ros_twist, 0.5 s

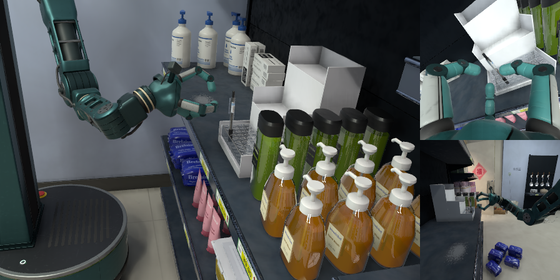R 472 -415 894, 99 0 -14, -12 -50 -86, 38, tips 0 -28 136, 24 14 136, -23 14 136. Camera 240 -1228 1216, 24 86 -45, 97 -23 7

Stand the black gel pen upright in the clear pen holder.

twist: {linear: {x: -0.093, y: -0.001, z: 0.073}, angular: {x: 0.00, y: 0.80, z: 0.00}}
gripper: {position: 0.038}
thumb: {thumb_x: 0.000, thumb_y: 0.000, thumb_z: 0.000}
index: {index_x: 0.000, index_y: 0.000, index_z: 0.000}
middle: {middle_x: 0.000, middle_y: 0.000, middle_z: 0.000}
